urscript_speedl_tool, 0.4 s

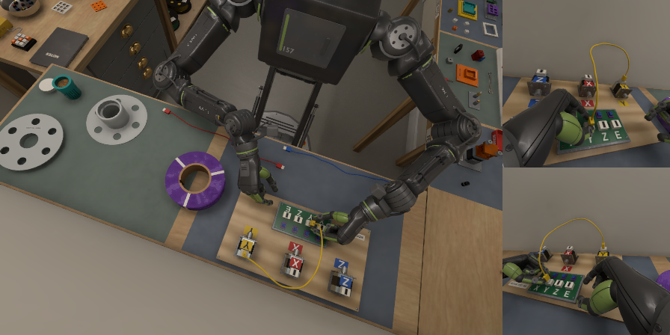R 102 636 151, 65 70 -30, -38 -5 -93, 14, tips 15 27 124, 15 67 126, 7 44 74, -10 40 66, -22 39 60. L 230 664 73, -74 64 21, 23 -6 97, 3, tips 13 -33 124, 16 -58 126, 6 -45 63, -10 -43 56, -22 -42 51. Base. Camera 717, 6 94 34, 100 -7 0

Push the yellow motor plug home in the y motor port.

speedl(in_tool([0.000, 0.000, 0.000, 0.00, 0.00, 0.00]), a=5) # right
rq_move(219) # right
set_thumb([0.000, 0.000, 0.000]) # right
set_index([0.000, 0.000, 0.000]) # right
set_middle([0.000, 0.000, 0.000]) # right
set_ring([0.000, 0.000, 0.000]) # right
set_little([0.000, 0.000, 0.000]) # right
speedl(in_tool([-0.008, 0.001, 0.007, 0.00, 0.00, 0.00]), a=5) # left
rq_move(255) # left
set_thumb([0.000, -0.010, -0.004]) # left
set_index([0.003, 0.013, -0.006]) # left
set_middle([0.000, 0.000, -0.003]) # left
set_ring([0.000, 0.000, -0.003]) # left
set_little([0.000, 0.000, 0.000]) # left
set_base([0.000, 0.000, 0.000])
